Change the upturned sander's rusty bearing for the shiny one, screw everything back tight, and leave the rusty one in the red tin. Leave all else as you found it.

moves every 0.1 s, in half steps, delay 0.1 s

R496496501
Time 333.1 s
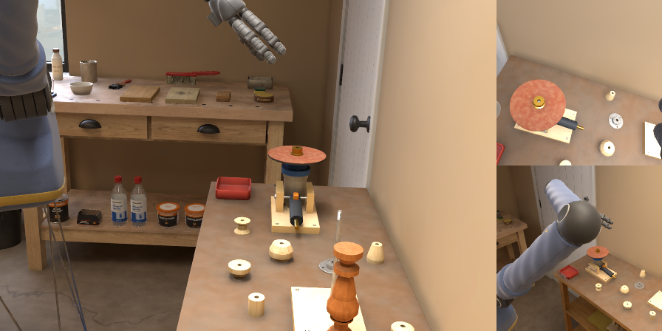C519 R514550608568573496514482403152t500408677i515590678m485590678e398481520

B498501504
B494505515
B489511529
B483516542
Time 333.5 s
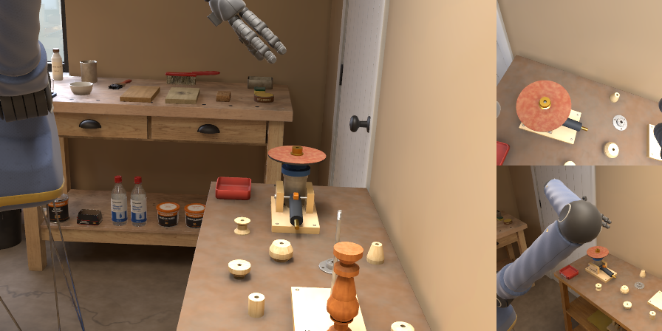C519 R513550613568573499517482403152t500408677i515590678m485590678e399481522

B478519554
B474522564
B471524570
B470525573
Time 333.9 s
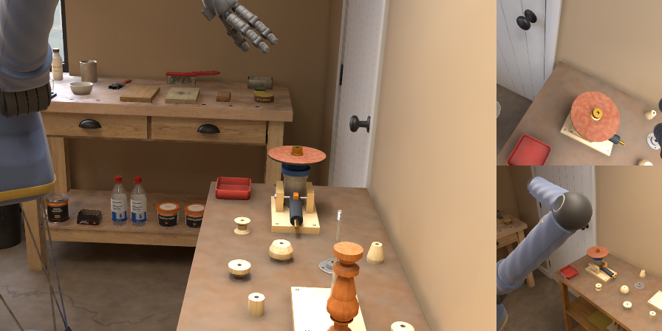C519 R506550650567573510533482408152t500408677i515590678m485590678e409481539

R498498500 B470526574
B471525571
B474523565
B478519555
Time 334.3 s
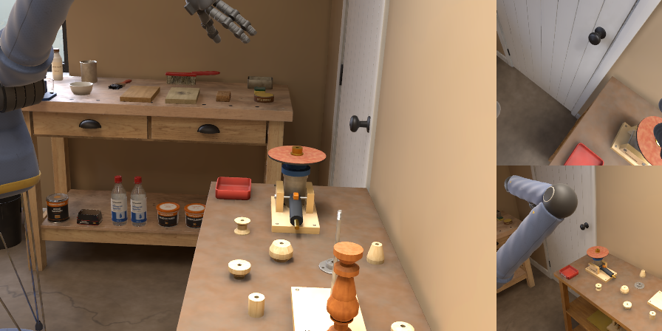C519 R489550694564573524552482417152t500408677i515590678m485590678e418481564

B482515544
B488511531
B494506516
hold
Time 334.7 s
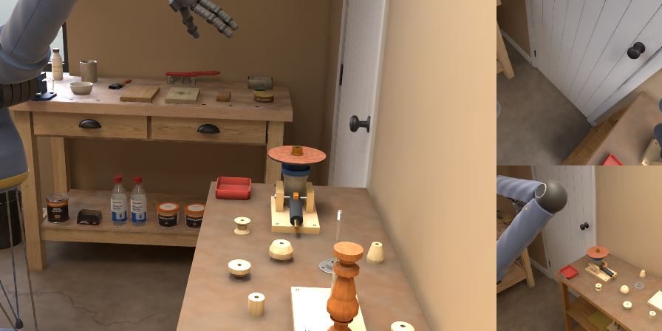C519 R476550715560573531562482423152t500408677i515590678m485590678e421481580

hold
hold
hold
hold
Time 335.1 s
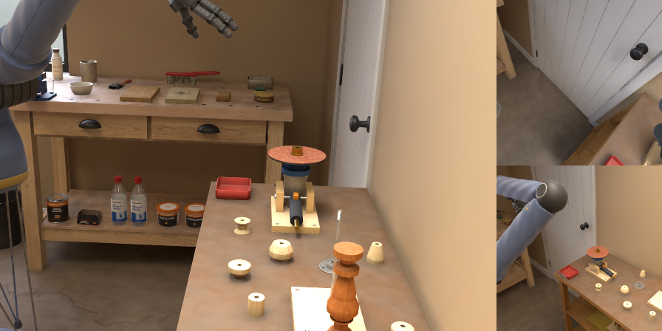C519 R476550716560573531562482424152t500408677i515590678m485590678e421481582

hold
hold
R499498496
R507506481501504504500
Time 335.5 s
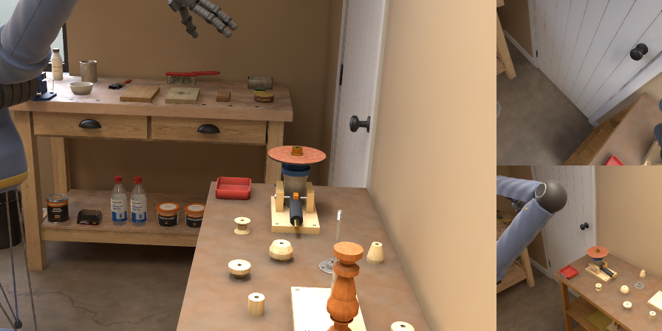C519 R476550716560573531562482424152t500408677i515590678m485590678e421481582

R517514462501510510500
R532524442502518516500e500524468
R540528429501524522500e487514466
R544530419503532525500e490512472
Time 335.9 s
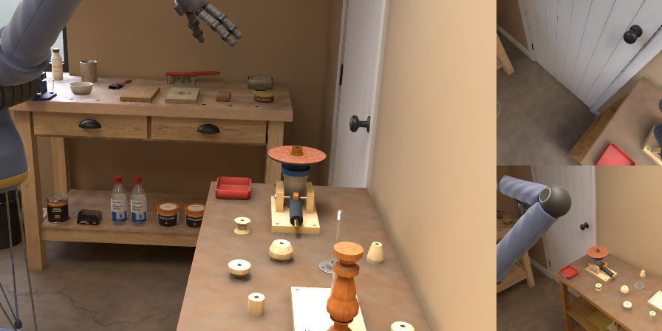C519 R482555706556579527556488418152t500408677i515590678m485590678e422485577

R546532418505540523500e478498481
R548536416507548521500e484500486
R546534416512554518500e496512483
R544536417516562514500e486502482
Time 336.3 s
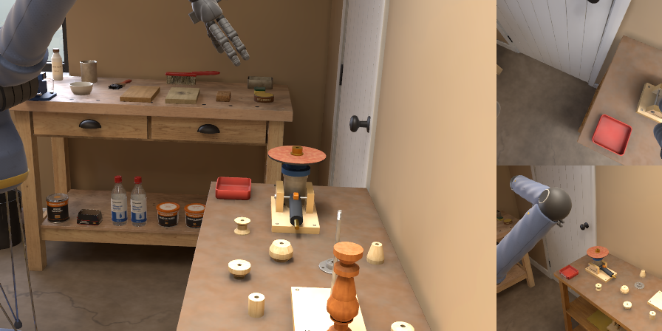C519 R492563688548587515529501404152t500408677i515590678m485590678e417485572

R546536414521568511500e487506478
R544534415525570506500e501530466
R544534415526570502500e495528463
R544536413526568500500e482516469
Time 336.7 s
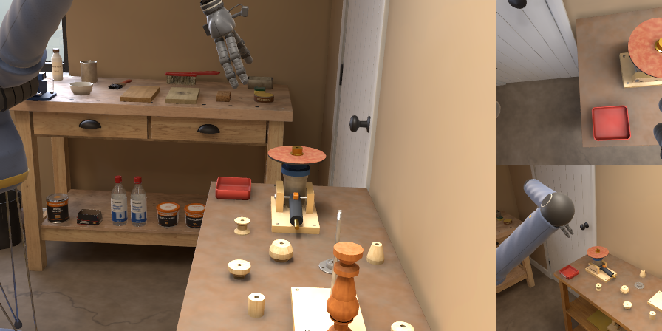C519 R502572670546588508480519404152t500408677i515590678m485590678e416488566

R544536415525564497500e487522466
R544534417523558495500
R544536415519552495500
R544536415515544496500
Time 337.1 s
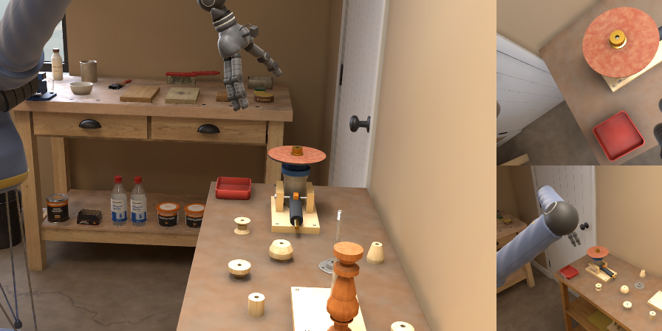C519 R513580651549587502441535428152t500408677i515590678m485590678e413494559

R544536417511538495500
R539530427509530495500
R533526438506522497500
R525516453502516498500
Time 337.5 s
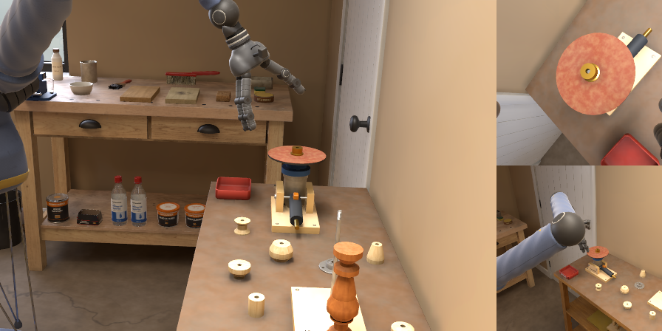C519 R522588634551586497425542449152t500408677i515590678m485590678e413502551

R515512468500510498500
R506504485
hold
hold
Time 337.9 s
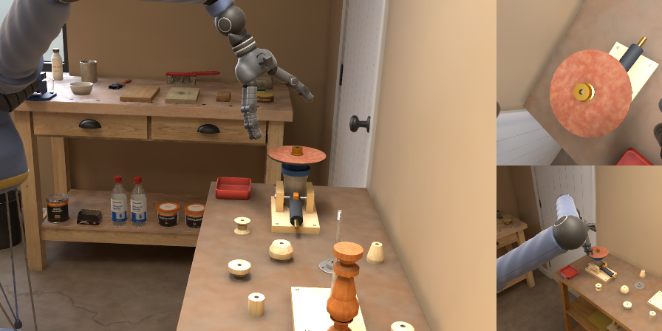C519 R526591628551586495423543454152t500408677i515590678m485590678e413504549

R496496499500500500500
R498496500502504500500t500504500i500496500m500496500
R500498500512518500500t500512500i500488500m500488500
R504502501522538501500
R508506499534558503500t500510499i500489499m500489499e522514505
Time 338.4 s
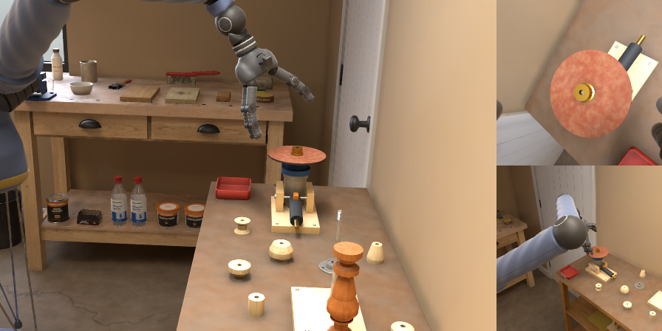C519 R526591628551586495420545460150t500413677i515585679m485585679e413505549

R512508500542574504500t500508499i500490499m500490499e516490518
R514506500546582506500t500507500i500489500m500489500e522498517
R514506500545586508500t500506500i500488500m500488500
R516508498541586512500t500506500i500487500m500487500
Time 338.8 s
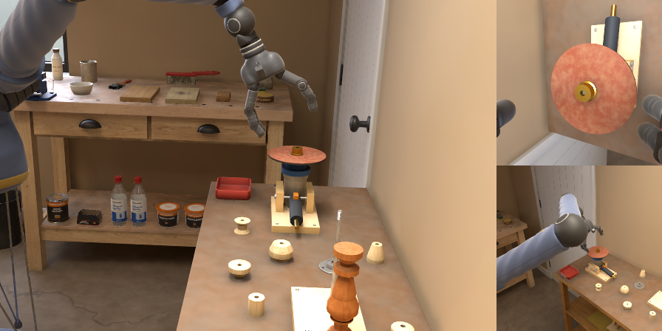C519 R529593628545589495413545517123t500425676i515571678m485571678e417505552

R517508496537584513500t500507500i500488500m500488500e537516521
R514504500532578515500t500508500i500488500m500488500e528490532
R510502499528572514500t500508500i500488500m500488500e528496528
R510502499524572514500t500509500i500488500m500488500
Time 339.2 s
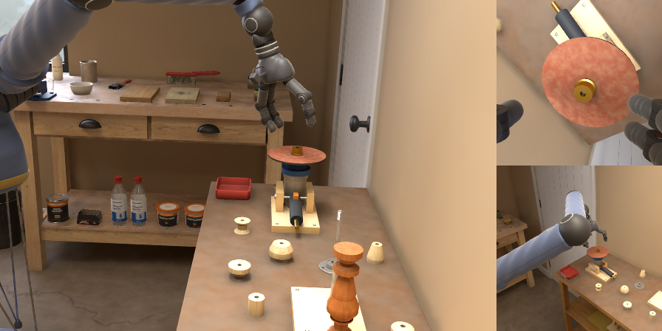C519 R532596627533594496440524576101t500433677i515557678m485557678e424507556

R512508498524578515500t500509500i500488500m500488500
R512510498522582517500t500510500i500488500m500488500e540506534
R510512499518580517500t500510500i500488500m500488500e525474550
R506508501514578514500t500510500i500489500m500489500e511446562
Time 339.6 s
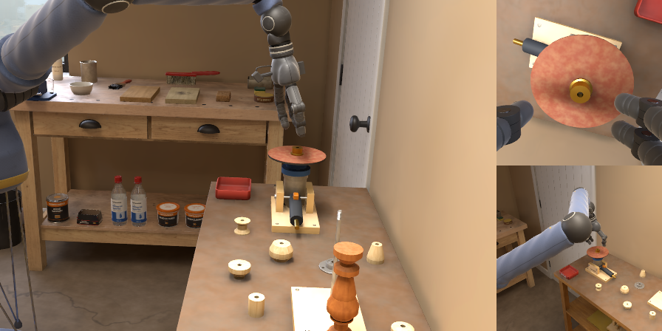C519 R535598627520598498490504599077t500443677i515543678m485543678e431509562

R502510500514582514500t500512500i500495500m500495500e514458557
R502510498512588514500t500512500i500495500m500495500e522478547
R505516497510592512500t500512500e532510529
R505518497509596509500t500501500i500498500m500498500e537536509
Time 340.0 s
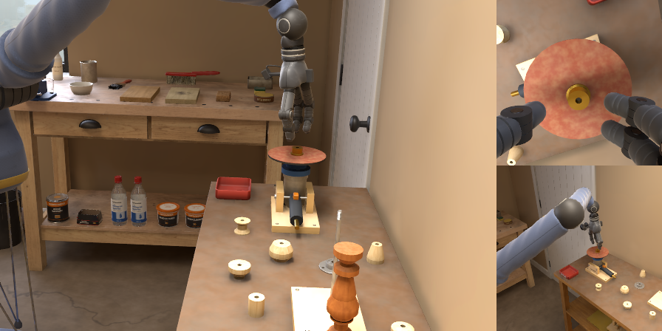C519 R536601628508600499550497586054t500457677i515534678m485534678e434499573

R502518498507594507500t500509498i500491498m500491498
R498514500503592506500t500504500i500499500m500499500
R496512501501588504500t500509498i500495499m500495499e518508517
R496514501502586502500t500502501i500504501m500504501e501468535
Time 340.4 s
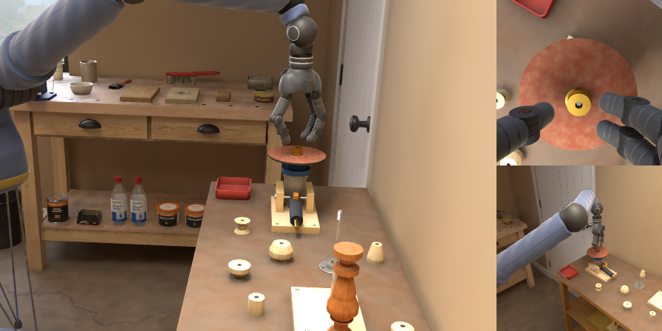C519 R537606627501600500594499533039t500465676i515528677m485528677e440506573

R494512501500582500500e496466530
R494510499500572500500e507500507
R498510498502562498500e514526490
R500510498502552498500e508514497
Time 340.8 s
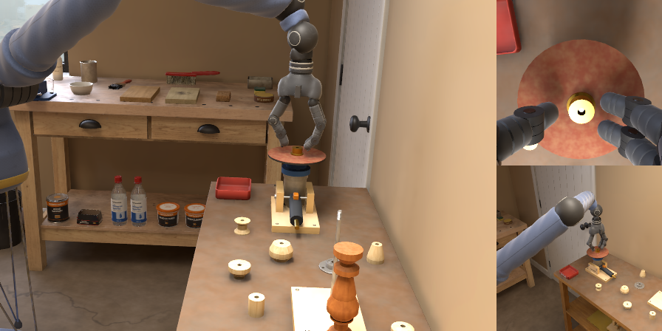C519 R537609628500600499598500480040t500468677i515530678m485530678e439501578

R496506499500540500500e505498511
R496500501500530500500e513522496
R496498501500520500500e524556473
hold
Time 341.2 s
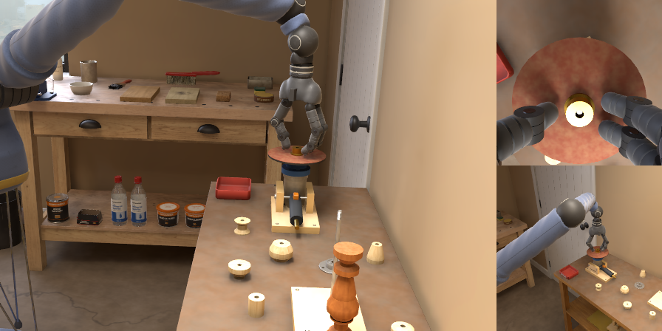C519 R537611627500600500583500445041t500467677i515531678m485531678e439503577

R498500498
hold
hold
hold
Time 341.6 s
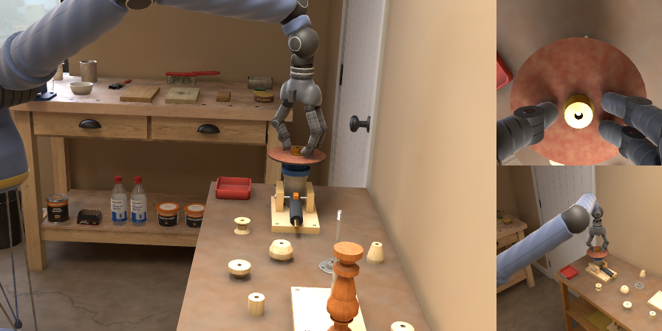C519 R537612627500600500581500442041t500467677i515531678m485531678e441508574

R496496499
R494494499
hold
hold
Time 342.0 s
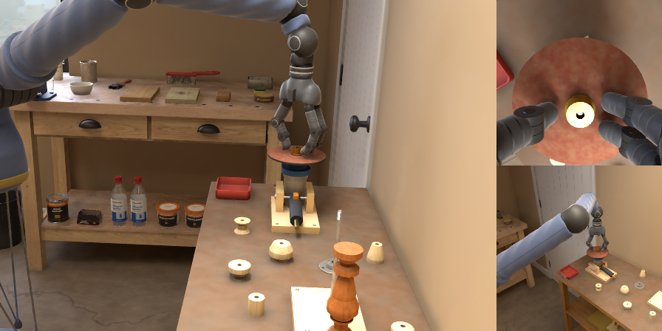C519 R537612627500600500581500442041t500467677i515531678m485531678e441508574

hold
Rt500505500i500495500m500495500
R496498501
R496498501500498498500t500505500i500495500m500495500
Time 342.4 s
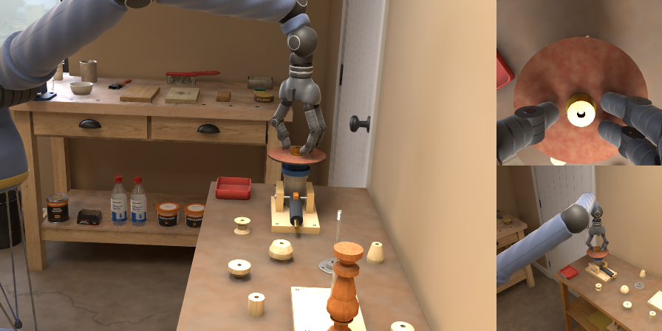C519 R537611627500600500581500442037t500469677i515529678m485529678e441508574

R496500501t500505500i500495500m500495500
R496498499500498500500t500505500i500495500m500495500
Rt500505500i500495500m500495500
R498496500500498500500t500505500i500495500m500495500
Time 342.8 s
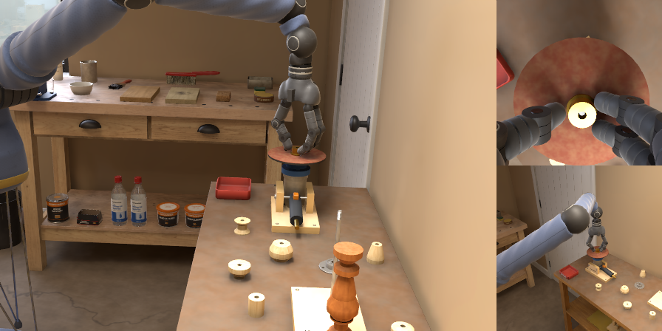C519 R537612628500600500582500443025t500476677i515523678m485523678e441508573

R496496501500496500500t500505500i500495500m500495500
R496496499t500501500i500495500m500495500
R496496499500498500500t500501500i500499500m500499500
Rt500514494i500490496m500490496
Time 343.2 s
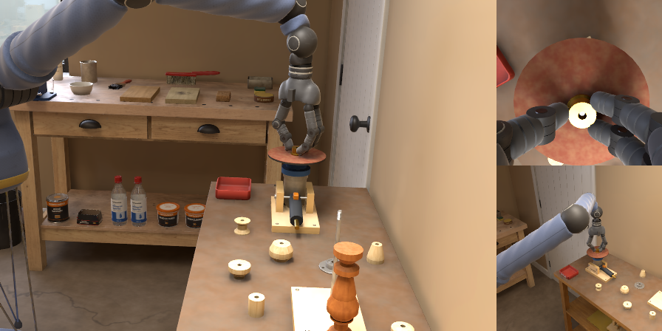C519 R537612628500600500583500445019t500478677i515520679m485520679e441508574

R496496499500498500500t500527488i500481492m500481492
Rt500535481i500473487m500474487
R496496499500490500500t500533482i500474488m500475488
R496494497500456500500t500533482i500474488m500474488e500488514
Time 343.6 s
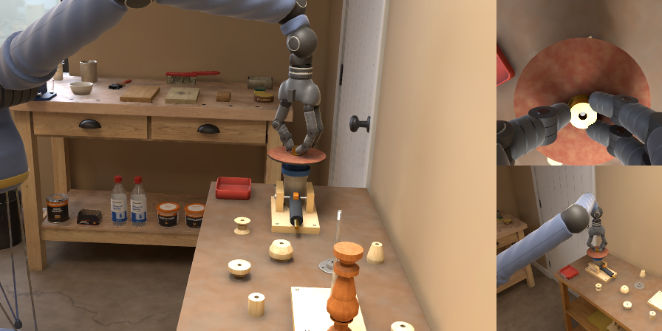C519 R536612628500600500584500446014t500481676i515518677m485518677e441508574

R496494497500418500500m500475489
R496494499500400498500
R498494500500396500500i500472488m500478490e494466529
R498494500500396500500
